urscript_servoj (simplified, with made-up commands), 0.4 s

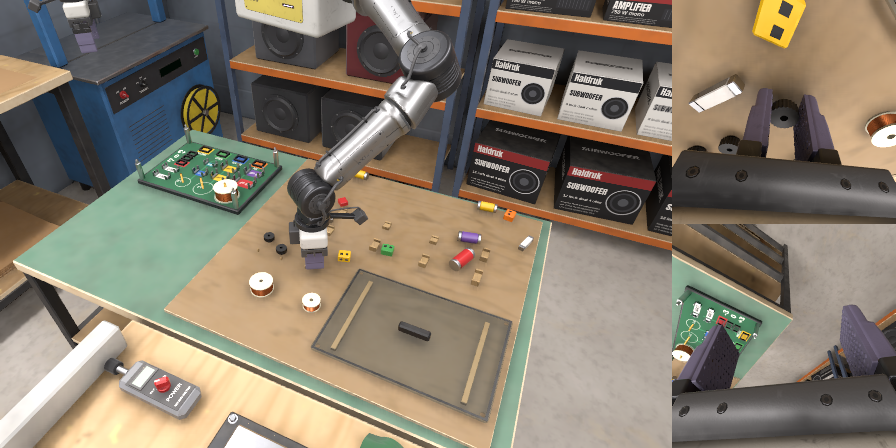R joints 87 73 -87 121 -90 91 -97, 420 -361 298, 0 1 -100, -57 -82 -1, 94. L joints 70 60 -104 82 83 -57 158, 496 455 33, 0 0 -100, 74 67 0, 23. Torso joints 510. Base. Camera 1029 918 744, -60 -46 -66, -60 80 0
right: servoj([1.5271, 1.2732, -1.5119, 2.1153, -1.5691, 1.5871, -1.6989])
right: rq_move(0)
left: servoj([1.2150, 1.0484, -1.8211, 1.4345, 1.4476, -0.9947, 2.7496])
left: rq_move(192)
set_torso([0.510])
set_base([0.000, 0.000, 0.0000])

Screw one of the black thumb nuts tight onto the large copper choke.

right: servoj([1.5278, 1.2739, -1.5116, 2.1144, -1.5689, 1.5882, -1.7005])
left: servoj([1.3335, 1.0896, -1.8214, 1.6679, 1.3990, -1.1228, 2.8166])
left: rq_move(254)
set_base([0.000, 0.000, 0.0002])
